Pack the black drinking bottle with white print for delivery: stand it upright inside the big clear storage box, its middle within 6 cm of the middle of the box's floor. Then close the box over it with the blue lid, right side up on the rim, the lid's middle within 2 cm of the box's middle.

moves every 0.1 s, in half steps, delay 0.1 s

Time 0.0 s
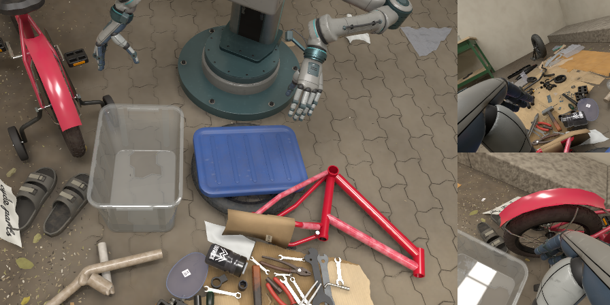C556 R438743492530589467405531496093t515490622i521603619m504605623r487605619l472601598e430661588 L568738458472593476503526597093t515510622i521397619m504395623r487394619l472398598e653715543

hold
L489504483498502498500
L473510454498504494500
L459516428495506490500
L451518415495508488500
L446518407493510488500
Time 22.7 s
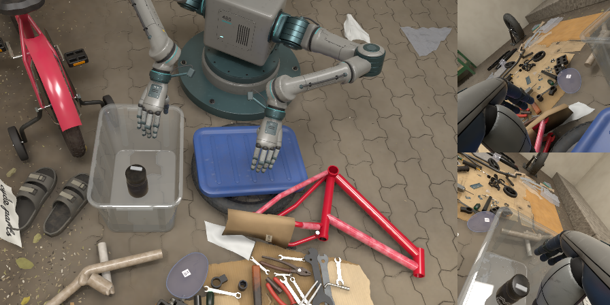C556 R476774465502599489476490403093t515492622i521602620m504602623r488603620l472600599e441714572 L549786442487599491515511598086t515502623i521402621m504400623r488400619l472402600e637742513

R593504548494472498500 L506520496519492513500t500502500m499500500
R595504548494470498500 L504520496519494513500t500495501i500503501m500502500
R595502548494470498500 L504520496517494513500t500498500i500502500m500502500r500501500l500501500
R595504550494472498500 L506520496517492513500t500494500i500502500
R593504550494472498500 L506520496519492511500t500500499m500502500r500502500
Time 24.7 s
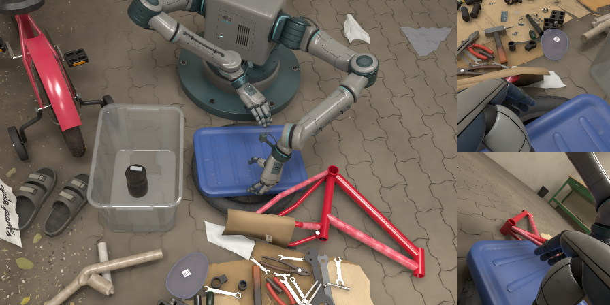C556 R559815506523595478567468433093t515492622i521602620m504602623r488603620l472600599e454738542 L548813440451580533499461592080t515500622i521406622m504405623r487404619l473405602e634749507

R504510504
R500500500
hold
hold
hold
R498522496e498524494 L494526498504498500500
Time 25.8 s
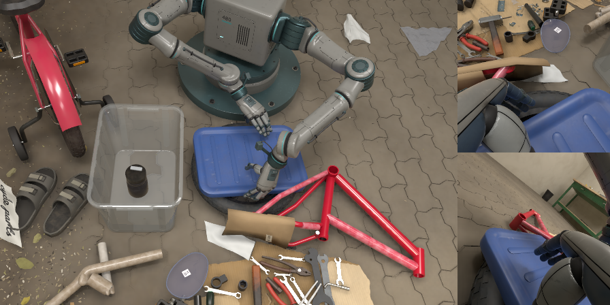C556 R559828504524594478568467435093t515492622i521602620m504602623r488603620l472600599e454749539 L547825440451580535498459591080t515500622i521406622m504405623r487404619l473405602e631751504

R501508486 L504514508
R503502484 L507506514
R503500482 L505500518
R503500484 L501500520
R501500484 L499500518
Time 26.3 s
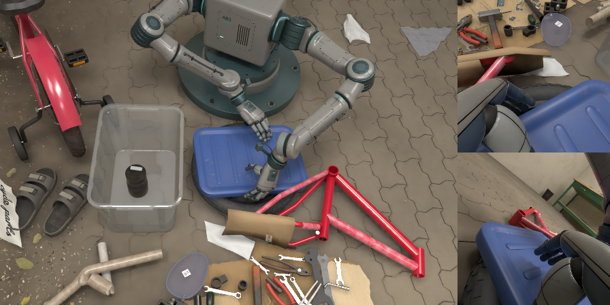C556 R560829500524595478568467435093t516491622i521602620m504602623r488603620l472600599e456750539 L548827443450580534498459591080t515500622i521406622m504405623r487404619l473405602e633752506

R501498482t498503501 L499502518
R501500486t495505501 L499502514
Rt492508501 Lm499506501r500504501
Rt489510501 L499504508i500504501r500506501
Rt488511501 Li499505502m499508501
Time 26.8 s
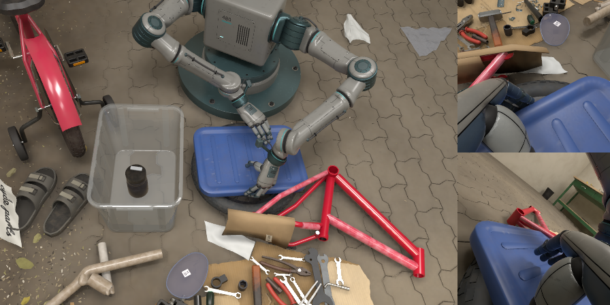C556 R560829499524595479568468434093t522487621i521602620m504602623r488603620l472600599e457749538 L548827445450580534498461592085t515500622i521402621m504400623r487400619l472405602e634752507

R500498494t487512501 L499504510m499509501r501508501
R496494502t486513501 L495500522i499506502m499510501
R493488512t485513501 L492494535i500507501m499511500r500509502
R489480517t483513500 L490488539506498498500i500507502m499512500
R487472515496500500500t482513500 L492480539506496496500r500510502l499500500
R487462509496502500500t481514500 L498472534506494494500i499507502m499512500r500510502
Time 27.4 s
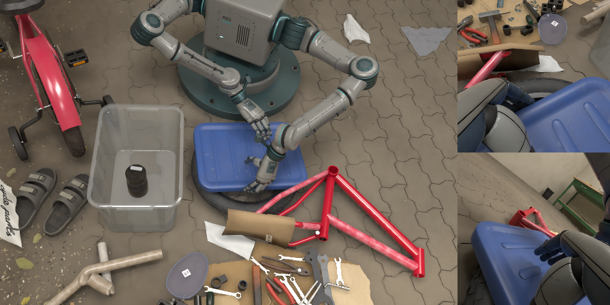C556 R559827504524595479568468434093t522489622i521602620m504602623r488603620l472600599e454747540 L547824450451581533497461592084t515500622i522403621m504401622r488401619l473405602e636752509

R486450505496502500500t479514499e481468519 L502462528505492492500i499508502m499513500r500511502
R486432495494502498500t478515499e482454525 L507444522506490494500m499514500r500512501
R487416485494504498500t477516499e486434531 L513428513506488496500i499508502
R488402475494504500500t477516499e492422537 L516414503506486498500m499514501r500512501
R488394465494504500500t476517498 L518404495508486499500
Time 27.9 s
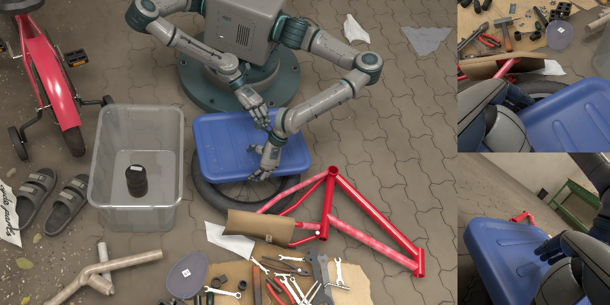C556 R556811506524594477564467431093t520490622i521602620m504602623r488603620l472600599e451732547 L549809452452583529487461591082t515500622i521404621m504402622r488402619l472405602e640750514

R483390453494506498500t476518498 L519402487508484499500m499515501r500512501
R480394445492506497500t476519498 L519406481506482500500m499515500r500513501
R480394441492506497500e503438552 L517406479506482500500m499516500
R476398439492508499500t479520498e507444552 L513410481506480500500i499508502r500513502
R452416441490510499500t481522498 L495432486506476500500m499517500r500513502
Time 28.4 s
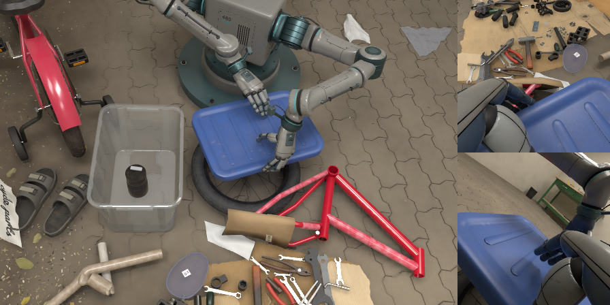C556 R551784497524593473558464427093t514488621i521602620m504602623r488603620l472600599e452713561 L556782443448583520473461588082t515500622i521404621m504402623r488403619l472405602e639744514

R424442445490510497500t482523498 L478458493508472501500i499509502r500514502
R407466448490510495500t484524498 L462480500508470501500
R401478450490512497500 L452492505506470502500m499518500
R397486450490512497500t490524499 L446500507506470502500m499519499r500515501
R399486448490512497500t495523500e452528529 L446500509506468502500i499510502
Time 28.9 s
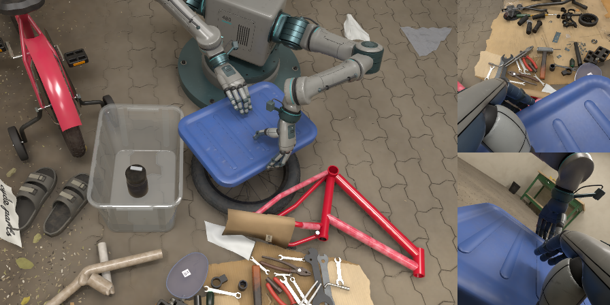C556 R529774486522592466548460422093t503489620i521602620m504602623r488603620l472600599e443711575 L550773438444583506451461578082t515500622i521404621m504402623r488403619l472405602e631735509

R401488448490512497500e457530525 L447500511506468502500m499519499r500515501e456476475
R403490450490512497500t505522502 L445498512506470504500m500519499
R407490450490512497500t510521502 L443500512506470504500i499510502m500519499
R405488448490512497500t515520503 L441496510504468502500
R409488450490512497500t518519503 L441496512504468502500
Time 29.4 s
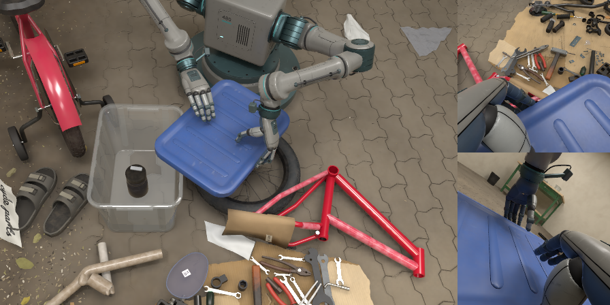C556 R501772474519589459536454419093t494492618i521602620m504602623r488603620l472600599e436715582 L539772436444582490430460559080t515500622i521406622m504405623r487406620l472405602e619728504

R413490451490512497500t520517503 L439496512504470504500
R419490451492514497500t523516503 L439498512504472504500i500507501r500511501
R425490453492512497500t525515503 L443498514504474504500r500510501
R435490458492512497500t527514503 L445496514502476504500i500506501m499516500
R443492462494512496500t526514502 L447496513502478502500i499505501r500509501
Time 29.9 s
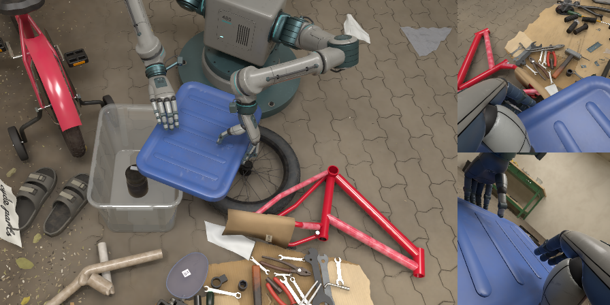C556 R476770461515586451526449418092t501495620i521602620m504602623r488603620l472600599e435716582 L527771436449582476417459538078t515500622i521408622m504406623r488407620l472405602e604723500

R450492463494510496500t527514502 L451498513502480502500m499515500
R458492465494508496500t529514501 L453496511502480504500i499504501r500509501
R464494468494508496500t529514501 L455498511502482504500
R468494472496510496500t528514501 L457500511502484504500i499503501r500509501
R472498474496510494500t528514500 L457504513502486504500m499515499r500509501
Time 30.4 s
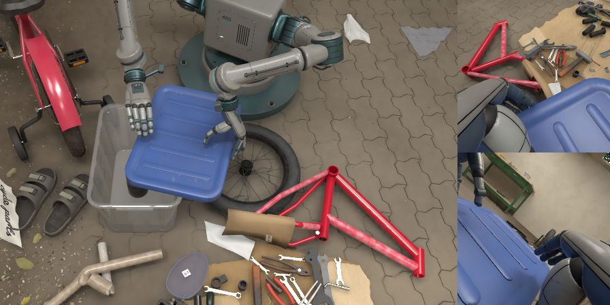C556 R460770453511584447520446418093t508494621i521602620m504602623r488603620l472600599e435718579 L518771437454582466411460522079t515500622i521407622m504406623r488405620l472405602e592721499

R476502475496508494500 L459506513502488504500
R477506477496508496500 L459508515502488504500i500503500m499515499r500509501
R479506477496508496500t527512500 L459510515502488504500i500502500m499515499r500509501
R481508479496508494500 L459512515500488504500
R483510479496508494500t527510500 L459512513500488504500
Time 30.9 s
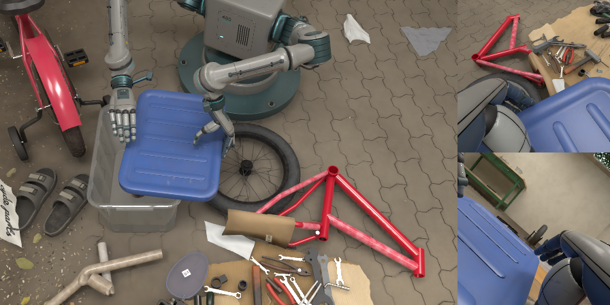C556 R449772448508583445515444418091t510496622i521602620m504602623r488603620l472600599e433723576 L510773439459583461409460511080t515500622i521406622m504405623r488404620l472405602e582721498

R481508477 L459512513502488504500
R481508477t527509500 L459514515502488504500r500510501
R495506484498504496500t526509500 L469508512
hold
Rt526508500 L484498507500498506500r500511501
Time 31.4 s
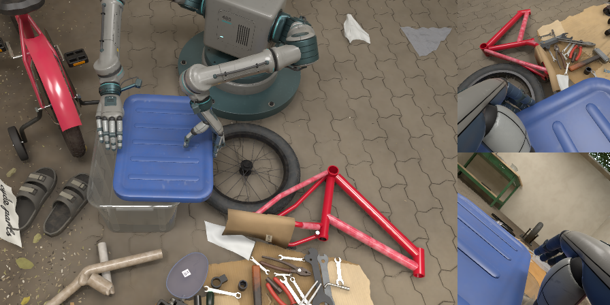C556 R442775444507582443513443419091t512496622i521602620m504602623r488603620l472600599e432726573 L505776440463583458408460503081t515500622i521405622m504404623r488403619l472405602e576722498

Rt526507500
L484498505502500504500
Lm499517500
Rt526508500 Lm499517500r500512501
Rt527508500 L486500507m499518499
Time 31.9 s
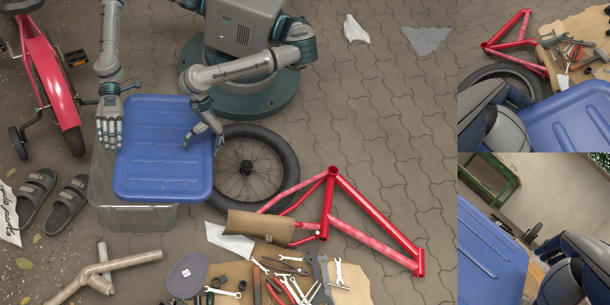C556 R441775444507582443513443419093t513494622i521602620m504602623r488603620l472600599e432726573 L505776440463583457408460502081t515500622i521405622m504404623r488403619l472405602e575722498

R518504493 L486508507i499503501
R519512491500502496500t527508500 L486516505500498506500r499513501
R519514491 L486520505
R522510493500502498500t527509500 L488518505501500508500
R522508493 L488516505m499519499
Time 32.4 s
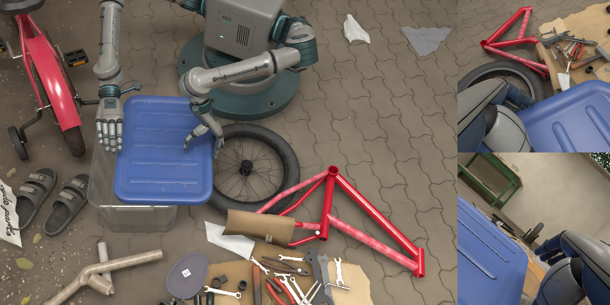C556 R441777443507582443515443419093t514492622i521602620m504602623r488603620l472600599e431728572 L505780440463582457409459502081t515500622i521405622m504404623r487403619l472405602e577724497

R522506495500504498500 L486514505501500508500r500513501
R520506495500504498500t527510500 L484512505
R522502495498504498500 L486508505501500508500i500502501
R522504493498504498500t528510500 L486508503503500508500r500514501
R521506489500504498500 L486508499503500508500
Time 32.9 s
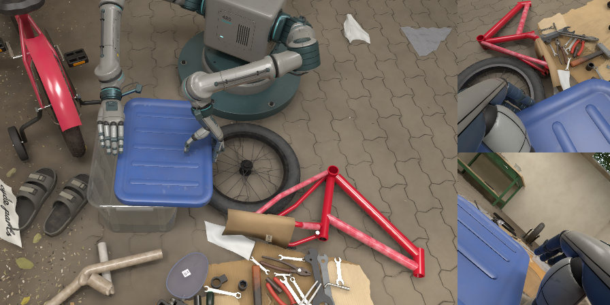C556 R442779443504582443516443419093t514492622i521602620m504602623r488603620l472600599e431730572 L505784440460581457410457502081t515500622i521405622m504404623r488404619l472405602e578726496

R521508487500504498500 L486510497501500508500m500519499
R523510487500504498500t528510499 L486510497501500508500
R521510485500504498500 L486510497501500510500
R519510485498502498500 L486508495
R503502488t527510500 Lm499519499
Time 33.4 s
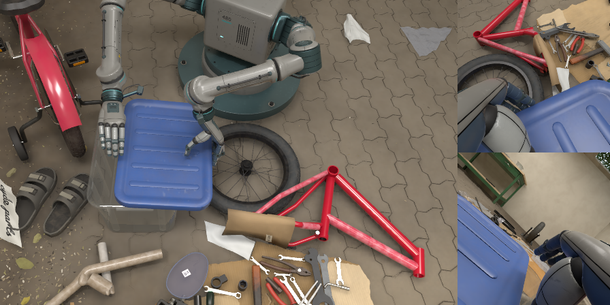C556 R442779441501583444518444419093t515492622i521602620m504602623r488603620l472600599e432729569 L506787438458580457411454501080t515500622i521406622m504405623r488404619l472405602e580728494

R483504489t525510500 L484498501
R469504490t521511500e503504492 Lr499513502
R463504492t519511500e507500490 Li500499500
R470500494498504496500t511510500 Lm500513500r500508501
R478494495t506508500 Lm500509500r500504500
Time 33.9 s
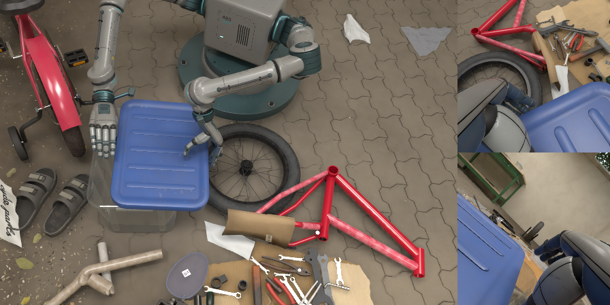C556 R434780439502582443518444419092t532495622i521602620m504602623r488603620l472600599e435728567 L504787438457579457412453502075t515500622i521407622m504414623r487413621l472405602e579729494

R490478499t501506501 Li500499500m500505500r500501500
R498464502t498502501 Lm500501500r501498500
R506446508t496499500 Lm500498500r501491499
R513442511t495497500 Lm500495500r500490499
R511460509t488494500 Lm500493500
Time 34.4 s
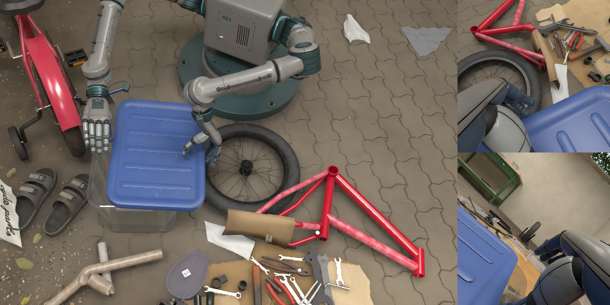C556 R433770440502582442516443420087t530500623i521602620m504602623r488603620l472600599e438720569 L504786438456579457412452502075t515500622i521405622m503416623r488410620l472405602e579729494

R502488504t487494499 Lm500491500
Rt489495499 Lm500493500
Lm501495500
R502498502 L498500500
R509488515 L486500499
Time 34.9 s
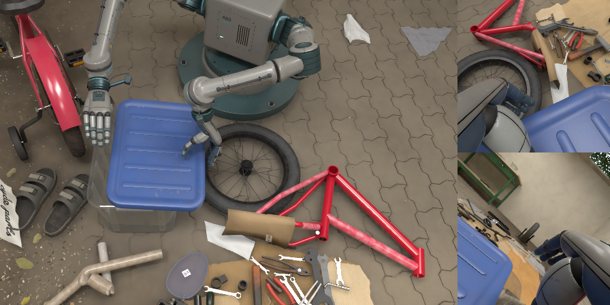C556 R434767441502582443516443419093t516493622i521602620m504602623r488603620l472600599e439719569 L504786438456579457413452502080t515500622i521405622m504406623r487405620l472405602e579729494

R518474531 L474498500
R525464543 L462496498
R529460548 L456496499
R529458550 L452498499
R527460548 L452498499m499501499r501501500
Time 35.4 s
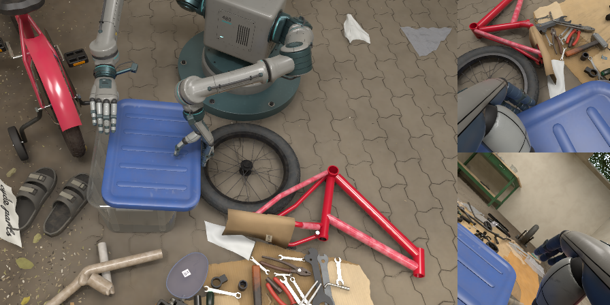C556 R440759451502582442516443420093t515493622i521602620m504602623r488603620l472600599e440711582 L495786438456579457412452502081t515500622i521405622m504404623r487404620l472405602e568730496

R522470539 L456498499
R518478529 L460498499
R509488515502500500500 L468498498
L478498499
R500500500 L490500499
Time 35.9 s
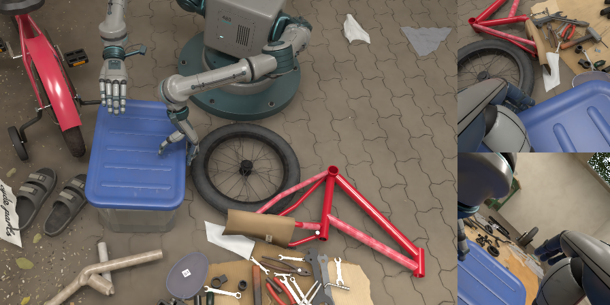C556 R444752459502582443516443419093t515493622i521602620m504602623r488603620l472600599e443706589 L484785437456579457412452501081t515500622i521405622m504404622r488403619l472405602e558733498

Lm500502501
L496500500500500502500r499504500
Lm501504501
L502500500r499505501
L522494503m501505501r500506501
L543480507m500505501
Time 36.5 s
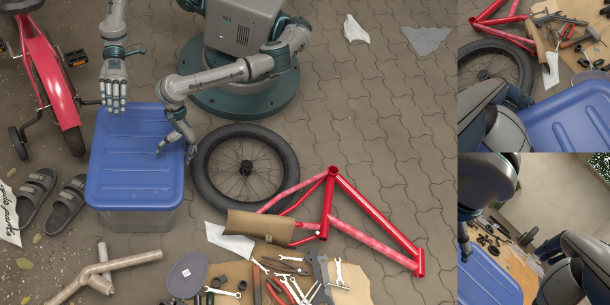C556 R444752459502582443516443419093t515493622i521602620m504602623r488603620l472600599e443706589 L485785437456579457412452501081t515500622i521405622m504404623r487403619l472405602e560732498

L549454521m500501500r500501500
L546432535m500499500r500498500
L545420543m500498499
L543422543r500498500
L534434536
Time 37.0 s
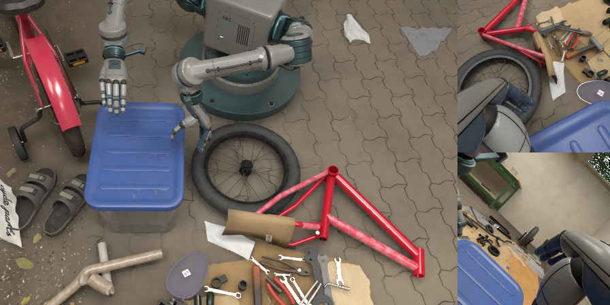C556 R444752459502582443516443419093t515493622i521602620m504602623r488603620l472600599e443706589 L497769446455578457413451502080t515500622i521405622m504405623r487405619l472405602e576719500

L526450528
L515472517
hold
hold
hold
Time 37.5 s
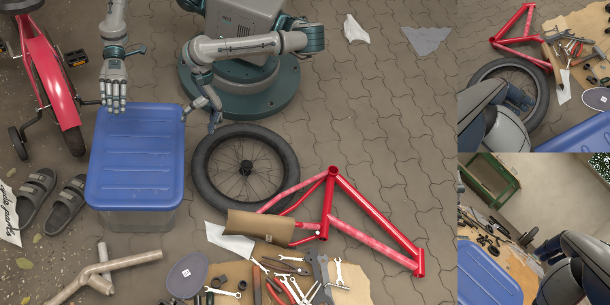C556 R444752459502582443516443419093t515493622i521602620m504602623r488603620l472600599e443706589 L502760451455578457413451501080t515500622i521405622m504405623r487404619l472405602e579715502

hold
hold
hold
hold
hold
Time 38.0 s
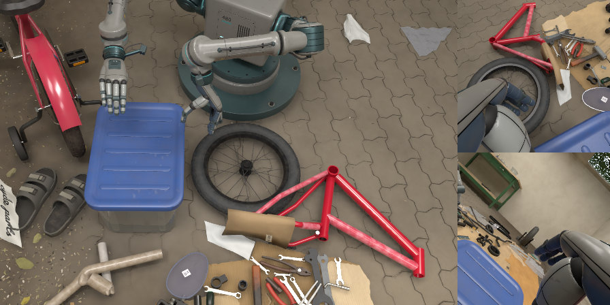C556 R444752459502582443516443419093t515493622i521602620m504602623r488603620l472600599e443706589 L502760451455579457413451501080t515500622i521405622m504405623r487404619l472405602e579715502

hold
hold
hold
hold
hold
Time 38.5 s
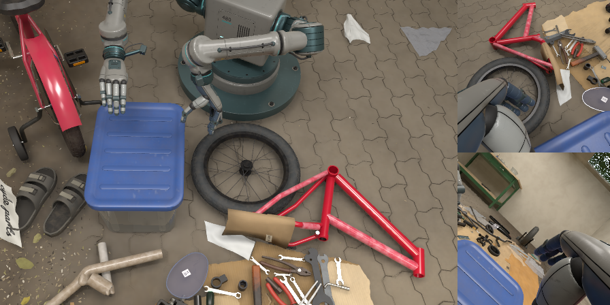C556 R444752459502582443516443419093t515493622i521602620m504602623r488603620l472600599e443706589 L502760451455579457413451501080t515500622i521405622m504405623r487404619l472405602e579715502

done
